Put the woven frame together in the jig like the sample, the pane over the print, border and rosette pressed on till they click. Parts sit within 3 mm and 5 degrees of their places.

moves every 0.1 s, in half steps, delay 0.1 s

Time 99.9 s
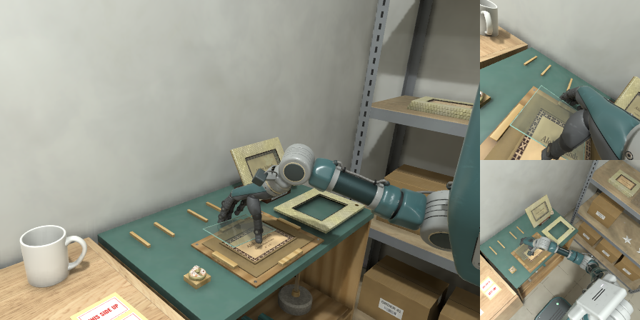C520 R508613444484598489426495567096t515486622i521601625m504600625r487605622l472594608e613584410

R553502495497500502500
R526500496
hold
hold
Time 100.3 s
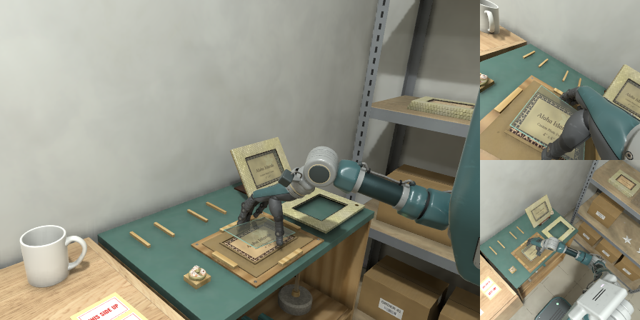C520 R516613444483598487426495567096t515486622i521601625m504600625r487605622l472594608e621583410

R499498498
hold
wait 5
R498506497
R495514496
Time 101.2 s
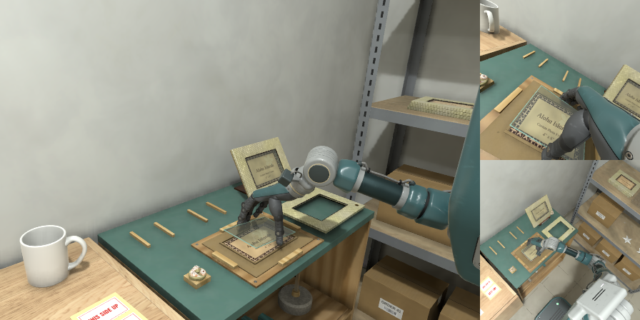C520 R516613444483598487426496567096t515486622i521601625m504600625r487605622l472594608e620583410

R497516495
R498512497
R501508497
R502506499
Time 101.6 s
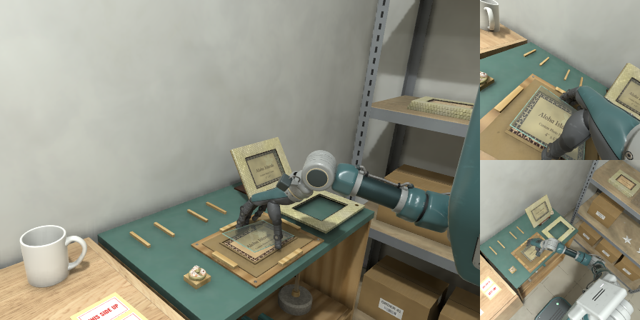C520 R515616444483598487426496567096t515486622i521601625m504600625r487605622l472594608e620584409

hold
R505502501
hold
Rt499502501m500499500
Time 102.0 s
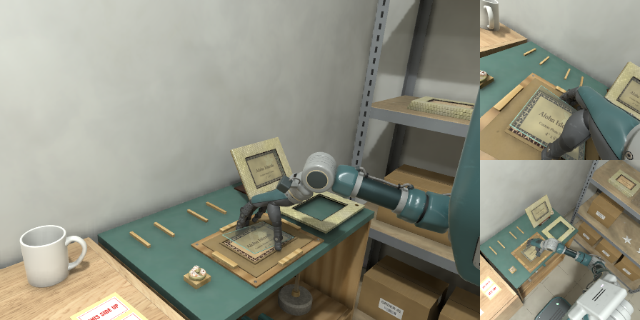C520 R515617444483598487426496567096t515486622i521601625m504600625r487605622l472594608e620584409

Rt499501500i500499500m500499500l500501500
Rt499500500i500501500m500501500r500501500
Rt499499500i500502500r500502500
Rt499498500i500502500m500502500r500503499l500502499
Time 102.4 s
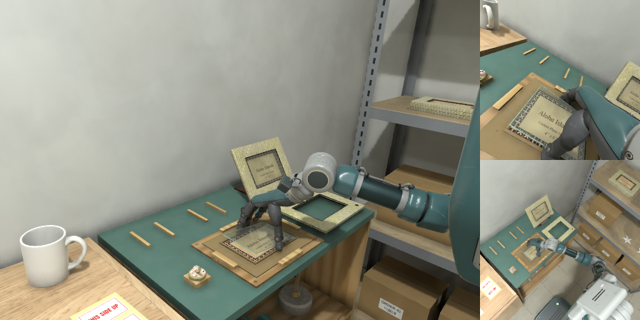C520 R516617444483598487426496567096t516485622i521602625m505601625r487606622l472594607e621584409

Rt500498499i500502499m500503500r500503499l500503499
R499500498t500496498i500504498m499507499r500505497l500506497
Rt499495497i500508496m499511497r500508495l500512493
Rt499498498i500509496r501505497
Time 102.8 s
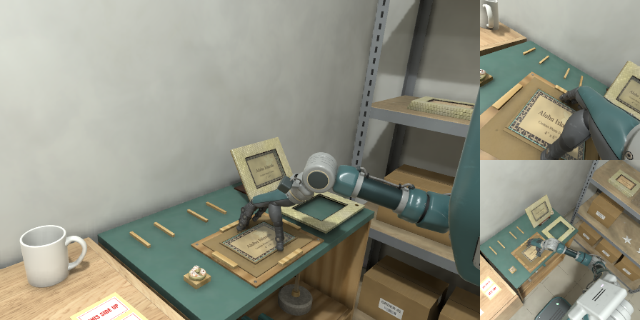C520 R516617444483598487426496567096t516481620i521603625m504607624r487611619l472599605e621584409

Rt500502500m500503499r501501500l500508495
Rr500497502
hold
Rt500501500
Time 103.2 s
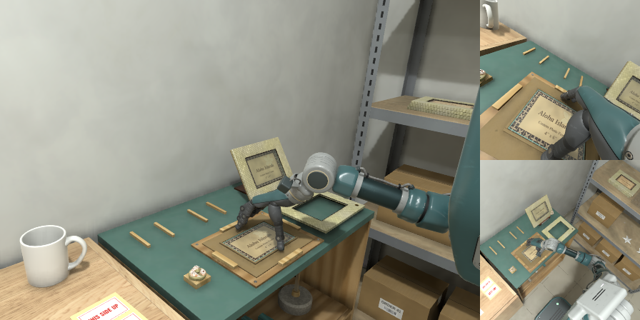C520 R516617444483598487426496567096t515482620i521607624m504612622r487613619l472609599e621584409

Rt501500500
Rt500500501
hold
Rt499501500
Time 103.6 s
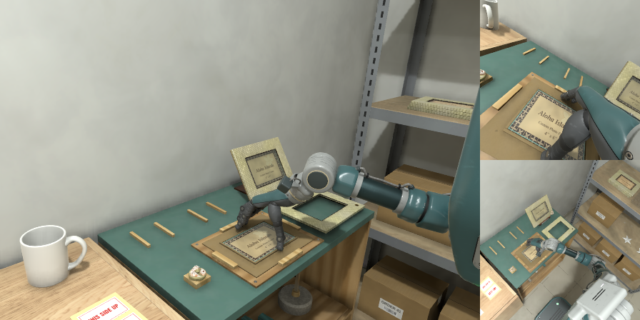C520 R516617444483598487426496567096t516482620i521607624m504612623r487612619l472610599e621584409

hold
hold
hold
R501490497
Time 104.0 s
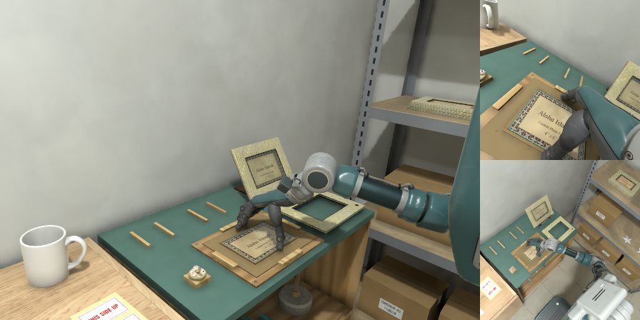C520 R516617444483598487426496567096t515483620i521607624m504612623r487612619l472610599e621584409

R501478497
R501462497
R501456497
R499460498
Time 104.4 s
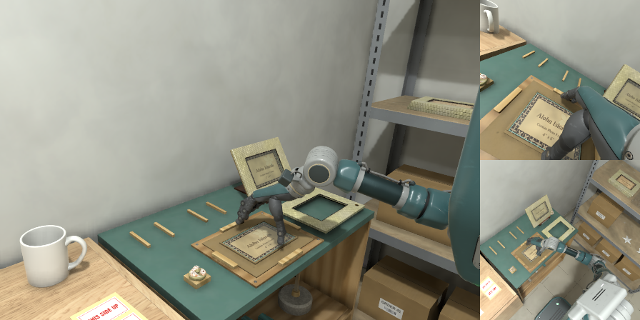C520 R516611444483598487426496567096t515483620i521607624m504612623r487612619l472610599e620583410

R499470498
R499482498
hold
hold
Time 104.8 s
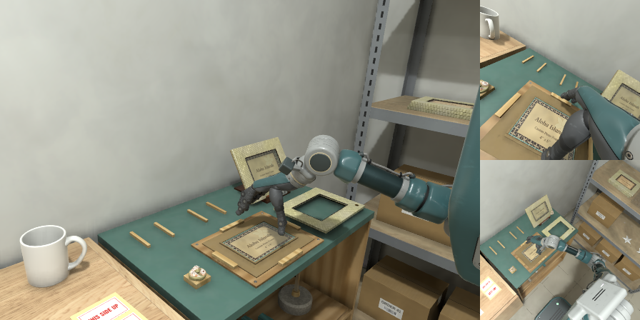C520 R515607444483598487426496567096t515483620i521607623m504612623r487612619l472610599e620582412

R501500497
hold
Ri500504498m500499500
Rt500501501i498502499m500485501r500492502l500498501
Rt500503502i496500500m500454490r500459498l501479508
Rt500504502i495499500m501440467r502434472l505446501
Rt500504502i496499500m502454454r503444452l507435472
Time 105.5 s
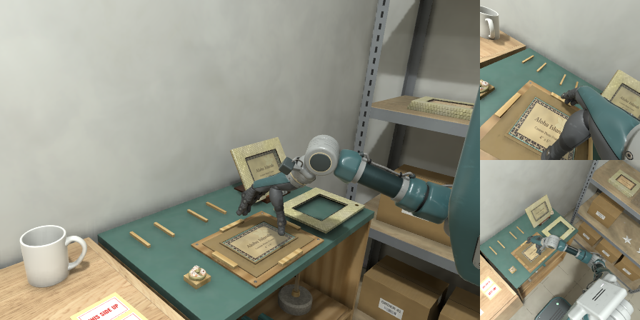C520 R516607444483598487426496567092t515484621i518607624m504576618r487582620l473594605e620582412

Ri498499500r502474453l504457456
Rr501495475l502486466
Rm500499495l501500484
Rl501500495
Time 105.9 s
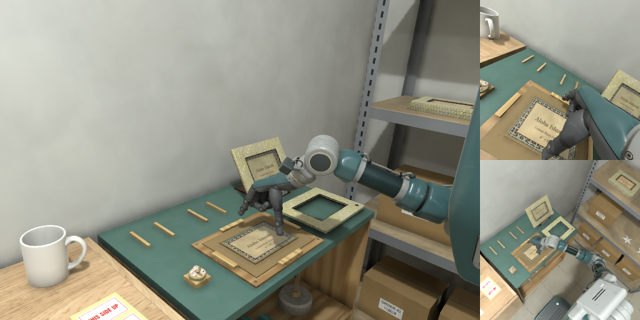C520 R516607444483598487426496567071t515487623i515604624m506544576r490540568l478539564e620582412

R505498501498502501500t500505501i500495501r500500499l501500497
R511496507499508503500t500511502i500490501l500500498
R523496519500516504500t500512501i500489500
R536494527500526507500t500513500i500493499
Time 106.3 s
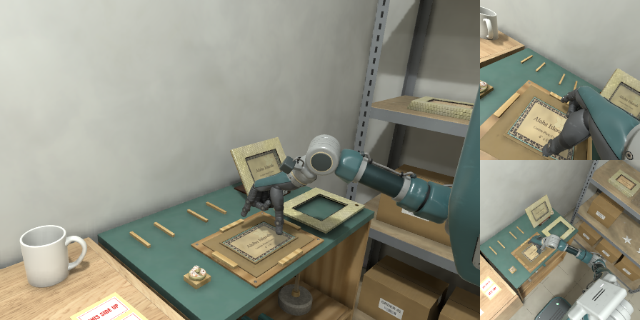C520 R517607445481597487428495570058t515496625i515594627m506544575r490540566l479539560e622582411

R545490538499534510500t500510499i500492499
R549490542499538510500t500510500i500496500
R552490543499538510500t500505500i500495500
R551490541499538510500t500503500i500496500
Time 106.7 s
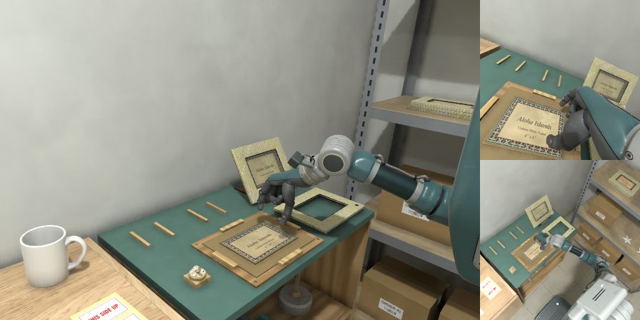C520 R526605454473596492447492584041t515509624i515586625m506544575r490540566l478539560e628583406

R552490543500538512500t501511499i501487499m500500498r500501498l501501498
R550492544499538510500t500501500i500498500m501500500r500500499l501500500
R552492543499538510500l500500501
R552492543499538510500m500500501r500500501
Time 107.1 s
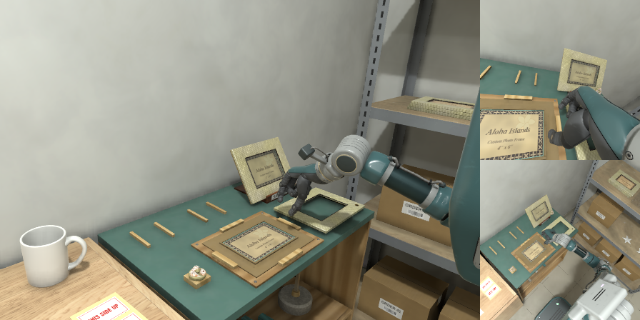C520 R535604462465594498469490594029t516516624i516577625m506544574r490540565l479539559e631584402

R553494545499538510500e505508478
R554496547499540510500e503508482
R555498548499540510500
R556500550499538510500
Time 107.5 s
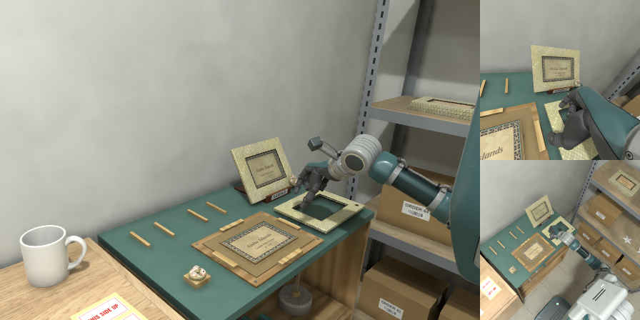C520 R547603474458591508499491600036t515511624i515581625m506544574r490540566l478539560e632587396

R556502550499538510500
R559504551501538509500
R559504551501540509500
R560504552499540510500
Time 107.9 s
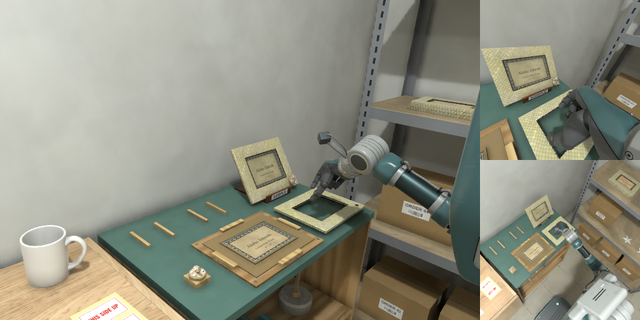C520 R559604485456588519526492596036t515511624i515581625m506544574r490540566l478539560e629590393

R561506554500538512500e482506502
R562508556499538510500e483504506
R563508553499538510500e478502511
R559506551499538510500e473502514
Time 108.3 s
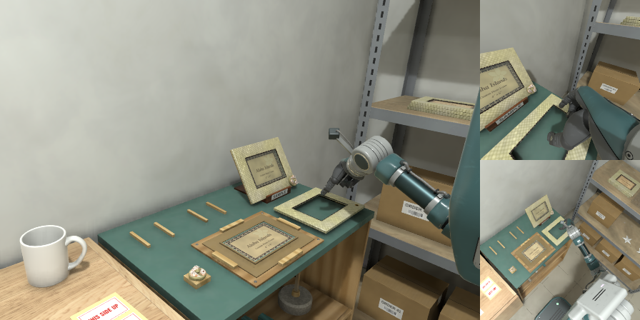C520 R572606496456585530551497586036t515511624i515581625m506544574r490540566l478539560e624591394

R549508542500532507500e477502512
R536512532500524504500e481500511
R522518517501514502500
R509522506501506502500
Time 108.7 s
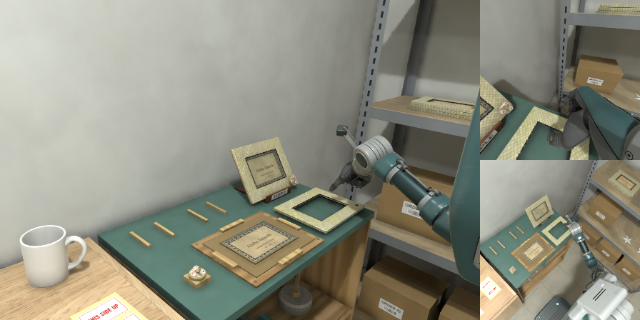C520 R581608505459583538568500574036t515511624i515581625m506544574r490540566l478539560e621591396

R503518501
R501510497
R501502497
hold
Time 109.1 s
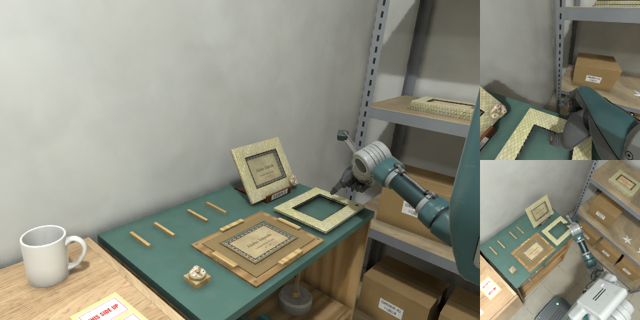C520 R581611506459583538569501573036t515511624i515581625m506544574r490540566l478539560e620591395

hold
R497510499500502500500
R496520500
R496530500502502499500
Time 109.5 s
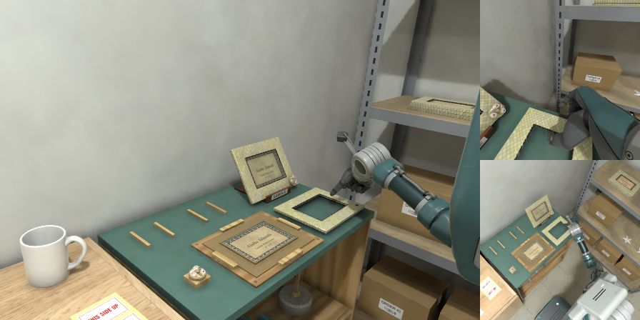C520 R581614506459583539569501572036t515511624i515581625m506544574r490540566l478539560e619592395

R498528501
R500526500
R499518498
hold
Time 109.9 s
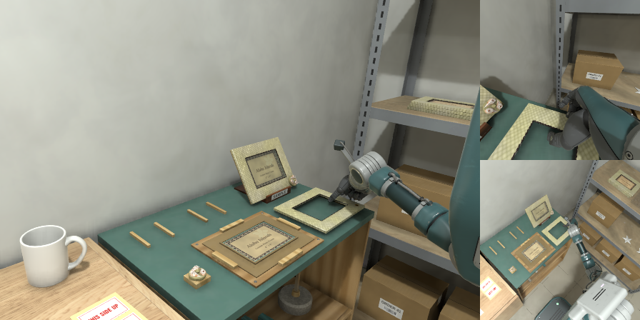C520 R581619506460583539570500572036t515511624i515581625m506544574r490540566l478539560e618592394

hold
R501498497
Rt500507500i500494500
Rt500512500i500489500
Rt500508500i500492500
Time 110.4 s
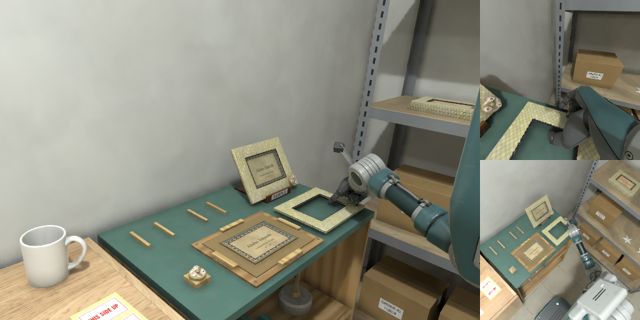C520 R581620506460583539570500572027t515517624i515576625m506544574r490540566l478539560e618593394

Rt500505499m500500499r500500499l501500499
Rt499500500i500498500m500500499r500499500l501500500
Rt500503500i500496500
Rm500500501
Rt500502500r500501500
Rt501506499i501493498m500500499r500501498l500500498
Rt501511498i501488497m500500497r500500497
Rt501512497i501488497m500500497r500500497l501500497
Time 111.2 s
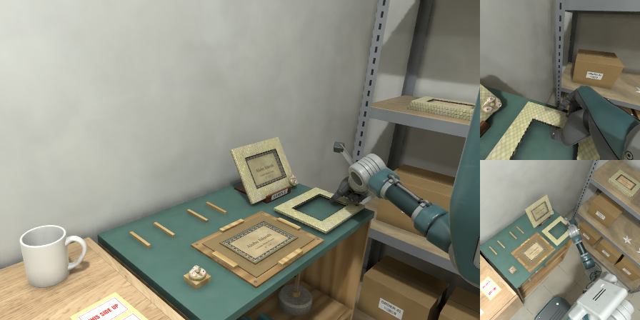C520 R581620506460583539570500572020t515522624i516570625m506544573r490540565l479539559e618593394

Rt501513497i501488497m500500497r500500497
Rm500500497r500500497l501500497
Rm500500497r500500497
Ri502487497m500500497r500500497l500500498
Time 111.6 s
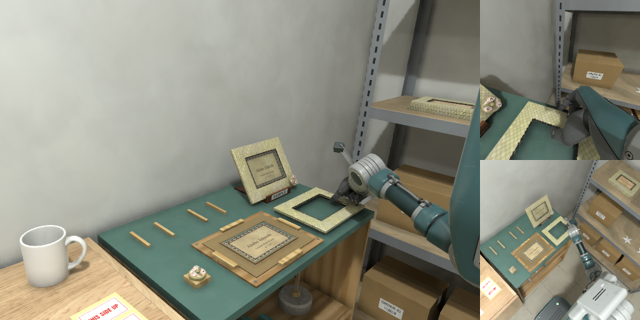C520 R581620506460583539570500572019t515523624i515570625m506544569r490540561l479539555e618593394

R501494497m500500497r500501497l500500498
R497480495
R492464491m500500497r500501498l500501498
R481454481
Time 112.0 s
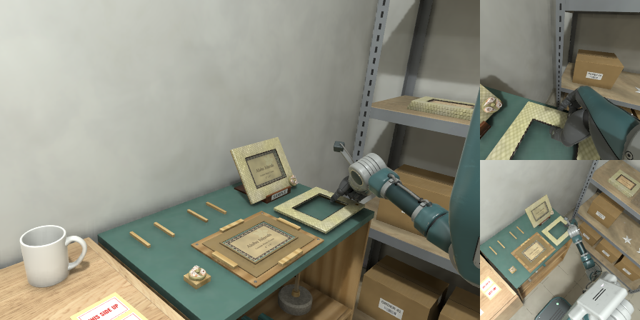C520 R580617506460583540570500572019t515523624i516570625m506544566r491540558l479539553e618593394

R469454468e495502499
R448470445m500501498r499501499l500501499e484510482
R428488429e472518466
R417500417e461522456
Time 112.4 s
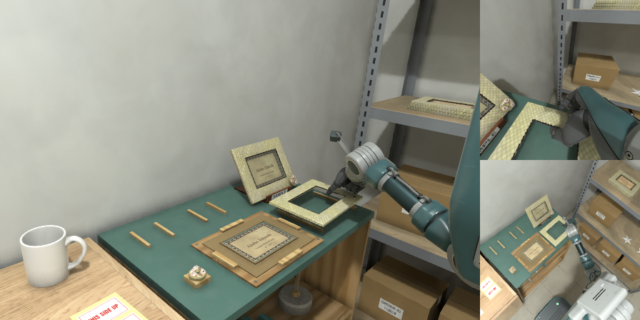C520 R574610500460582540570499572019t515523624i516570625m506544563r490541557l479541552e616593393

R414500417501500502500r500502499l500501499e458520455
R416500416e462518457
R416502416503500501500e479510473
R413502415e492504491
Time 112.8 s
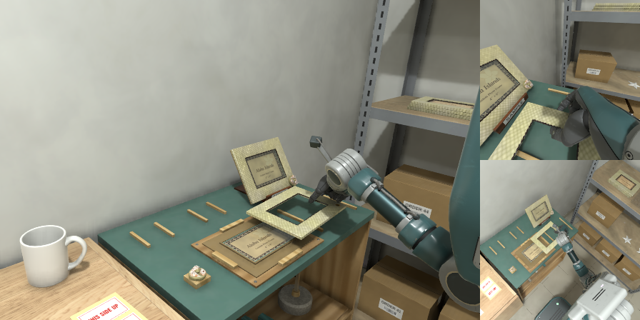C520 R555610482460582540570499572019t515523624i516570625m506545562r490543556l478542551e607598382

R416502416e493500500
R422504423e491498508
R433508433e486500504
R448510450e483502499
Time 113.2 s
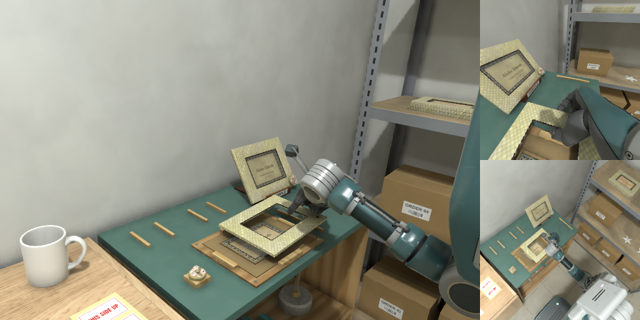C520 R539611466460582541570498571019t515523624i516570625m506545562r490543556l478542550e606598382

R463510462e488500500
R480506479e498498504
R495502491
hold
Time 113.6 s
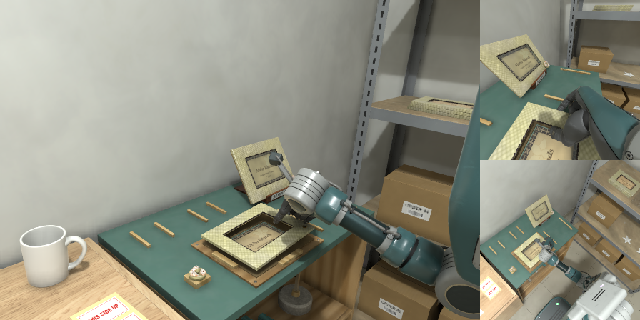C520 R532613460460582541570498572019t515523624i516570625m506545562r490543556l478542550e604598382

hold
hold
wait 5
R502506496500502500500
R507514496501504502500
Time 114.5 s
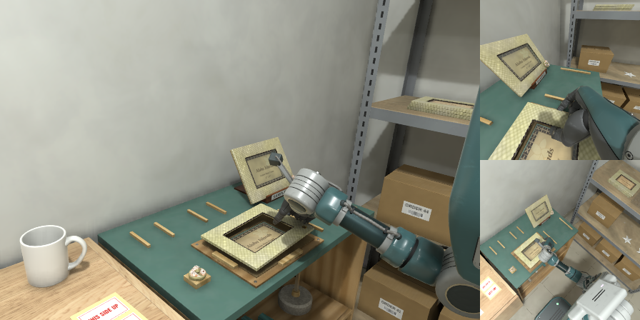C520 R532613460460582541570498571019t515523624i516570625m506545562r490543556l478542550e604598382

R507518496
R505516497
R501510497t503513497i501488497
hold
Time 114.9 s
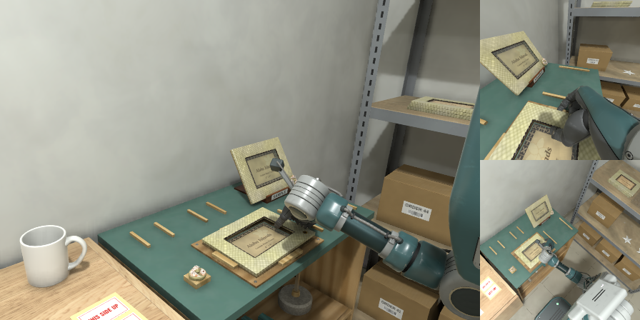C520 R533617460460582542571498570019t515523624i516570625m506545562r490543556l478542550e605599380

hold
hold
Rt501506499i500494499
Rt499500500i501500500
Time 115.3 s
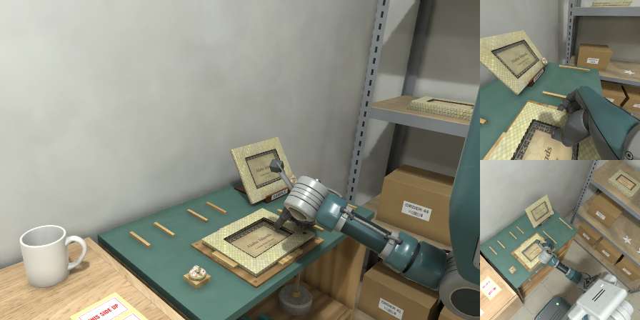C520 R533617460460582542571499570020t515523624i515570625m506545562r490543556l478542550e605599380

Rt500499500i500501500
Rt500499500i500502500
Rt501498500i500502500
Rt501498500i500503500
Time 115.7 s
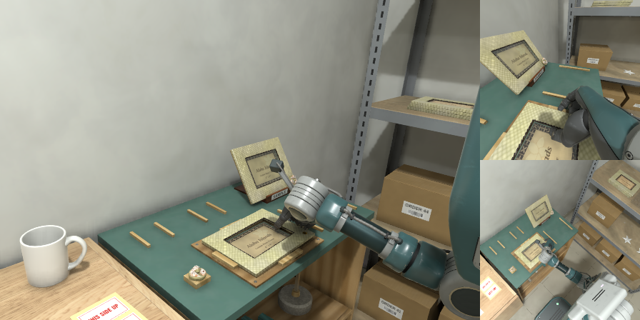C520 R533617460460582542571499570023t515520624i515572625m506545562r490543556l478542550e605599380

Rt501496500i500504500m500499504r500498504l500498503
Rt500497500m500499506l500499503
Ri500502500m500500506r500498507l501498506
Rm500500506l501499503
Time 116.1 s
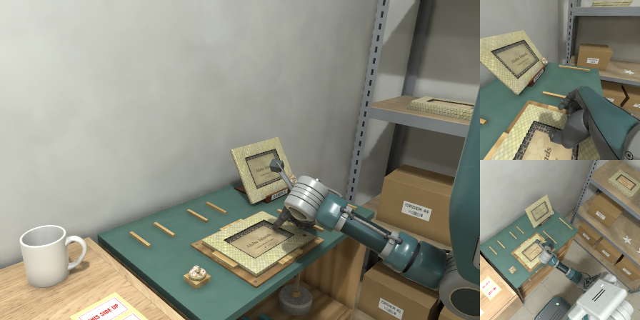C520 R533617460460582542571499570028t515517624i515576625m506544568r490541560l478540554e605599380

R501490497t500499500m500500506r500500504
R501474497r500500502l500500502
R501458497502500499500r500500502
R501454497
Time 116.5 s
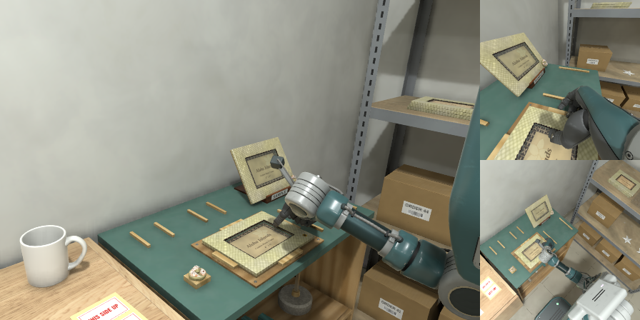C520 R533612460460582542571498570029t515516624i515577625m506544574r490541565l478539558e604598381

R499464498i500501500r500500501l500500502e495498515
R499480498
Rl501500501
hold
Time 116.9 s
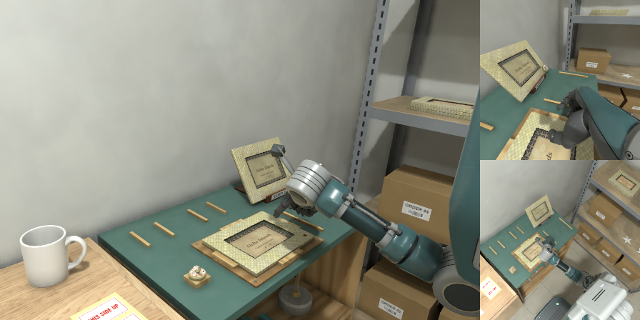C520 R533608460460582542571498570029t515516624i515577625m506544574r490541566l479539559e603598383

hold
Rt500498500i500503500m500500501
Rt500486501i500517498m499504513r500499505l500499502
Rt499468497i502530494m498525534r498509529l501498514
Rt499458487i505543484m498564537r495543547l497519540
Rt499464483m499577519r494577536l492562538
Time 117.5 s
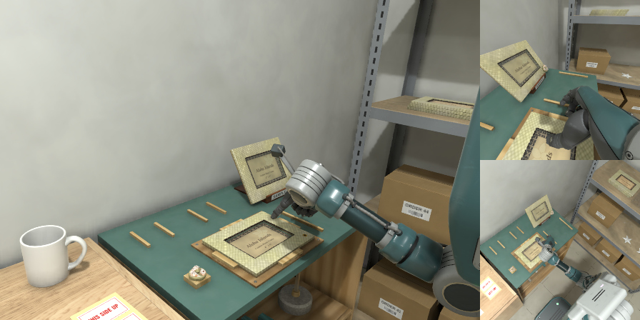C520 R533608460460582542571498570071t515493624i516601622m505558601r489543587l480537570e603598383

Rt499479486i504521488m500555500r497574508l489581509
Rt501492493m500525494r502546491l490563483
Rt501497496m500510495r503517492l498529480
Rr502508495
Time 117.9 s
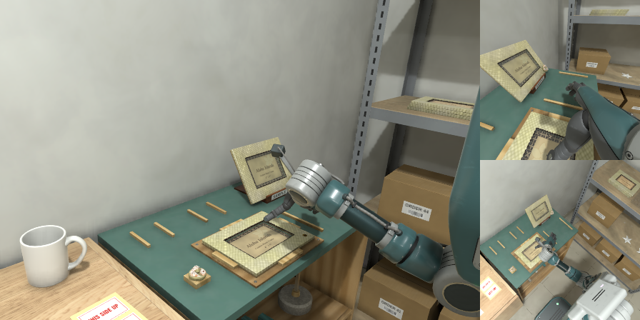C520 R533608460460582542571498570096t514465608i521630607m504627611r486625608l467620589e603598383

R493500493
R481504484e491498505
R460508473502498496500r500501500e487494517
R442512463503498493500e476494522
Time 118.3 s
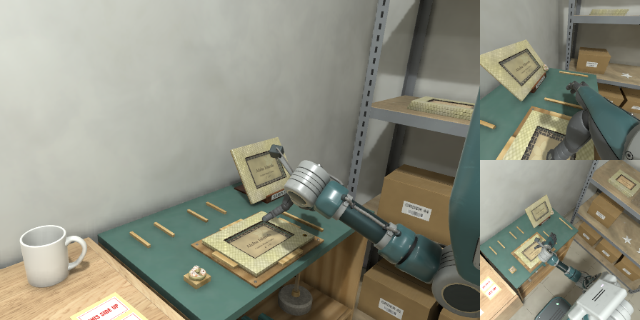C520 R531608458461582542571498570096t515464606i521630607m504630608r487630604l469625584e602598384

R431516456503498493500e464492525
R428518451504498495500e454494514
R440522459504498495500
R462530472502498496500
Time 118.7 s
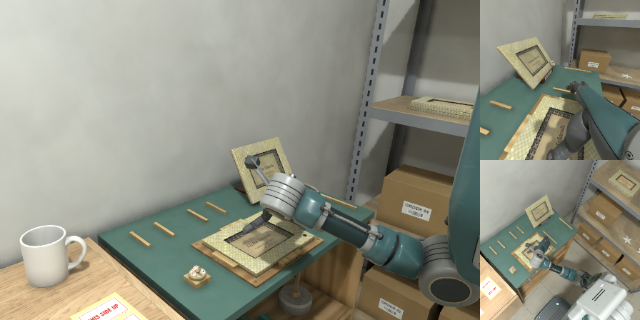C520 R517612449464582544570492571096t515464606i521630607m504630608r487631604l469625584e593597386

R482534485
R494532494
R499526498
R501522497
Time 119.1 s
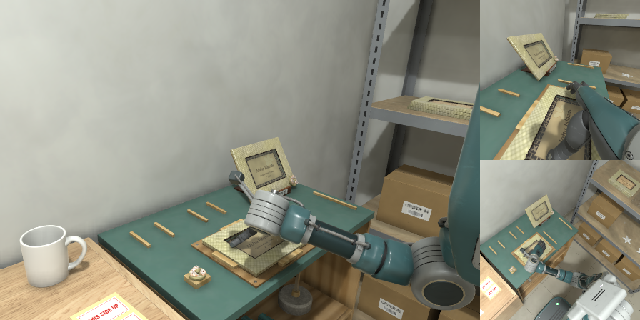C520 R514618447465582544569491572096t515464606i521630607m504630608r487631604l469625584e592597385

R501526497t499501501
R499532498
R499534498t496501502
Rt495502502
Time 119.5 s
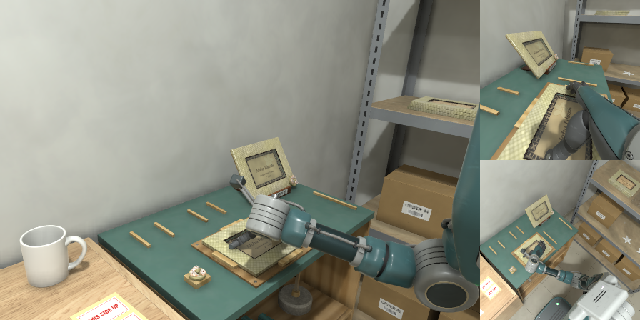C520 R514620447463582544569492572096t519462605i521630607m504631608r491633602l469625584e592597384

Rt493502502r496497503
Rt491503502r495496504
Rt490503502
R498526501t489503502r494495504
R498516501t489503503r493494505
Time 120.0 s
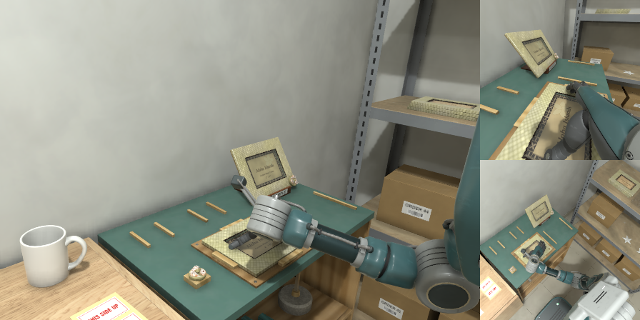C520 R514620447463582544569493572096t520462605i521630607m505631608r492633602l469625584e592597384

R497500499t488504503
R497476499t488504503r492494505e497498511
R499454498t489504502r493494505e495496515
R501446497r497497502e495494515
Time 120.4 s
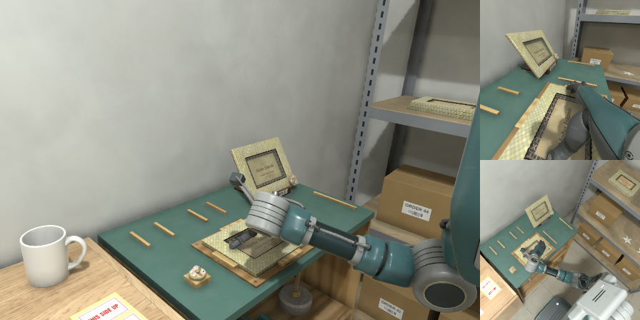C520 R513617447464583543569492572096t510465607i521630607m504631608r485628606l469625584e591597386

R502454496t504499499r502502498
R502474496t508497498r504504497
hold
hold
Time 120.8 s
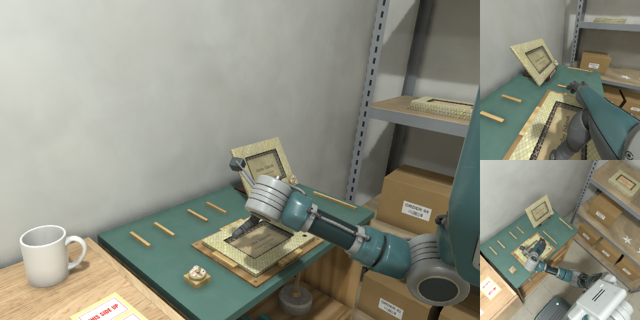C520 R514609447464582544569491572096t513465607i521630607m504631608r486630605l469625584e591596387

hold
Rt501500501i499499502m500499501
Rt501504505i498494506m499485506r500491505l500499501
Rt503512511i496485512m500442502r500458510l501483514
Rt502518514i495479514m502422478r501421488l505441519
